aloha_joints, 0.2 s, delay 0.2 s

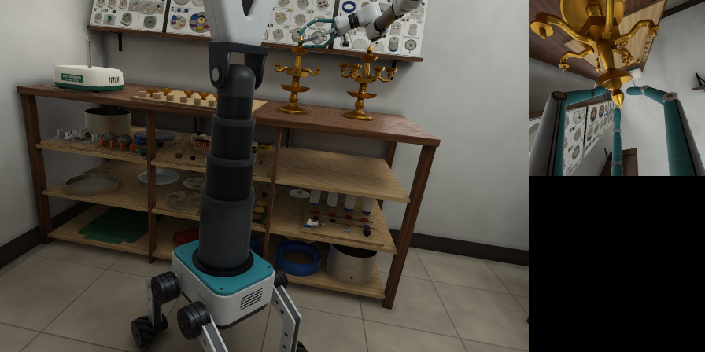R joints 82 128 -102 93 -13 64 36, 318 -607 1112, 76 50 -41, -13 73 67, 47, tips 0 -32 200, 25 14 199, -25 15 199. Torso joints 379. Base. Camera -734 568 1016, 68 -66 -33, -67 -74 10
[1.432, 2.231, -1.782, 1.620, -0.235, 1.123, 0.625, 0.27, 0.000, -0.032, 0.200, 0.025, 0.014, 0.199, -0.025, 0.015, 0.199, 0.379, 0.000, 0.000, 0.000]

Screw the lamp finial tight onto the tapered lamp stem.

[1.194, 2.223, -1.470, 1.657, -0.516, 1.118, 0.669, 0.26, 0.000, -0.029, 0.200, 0.025, 0.014, 0.199, -0.025, 0.015, 0.199, 0.379, 0.000, 0.000, 0.000]
